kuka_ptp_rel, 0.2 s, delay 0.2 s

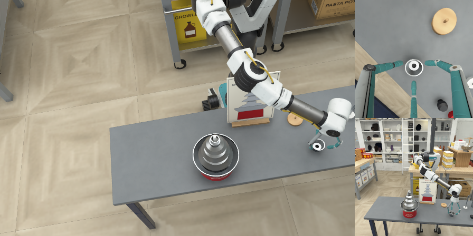R joints 84 -7 -113 48 -81 69 128, 567 165 56, 0 0 -100, -29 96 0, 72, tips 0 -42 200, 37 21 199, -37 21 200. Torso joints 419. Base. Camera 1087 -431 1519, -49 1 -87, 21 97 -11

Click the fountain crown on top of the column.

PTP_REL {A1 -1.03, A2 -0.41, A3 -0.28, A4 -1.23, A5 -0.24, A6 -0.57, A7 -0.59}
GRIP(58.4)
SET_thumb({thumb_x 0.0, thumb_y 2.8, thumb_z 0.0})
SET_index({index_x -1.7, index_y -0.1, index_z 0.0})
SET_middle({middle_x 3.2, middle_y -0.5, middle_z 0.0})
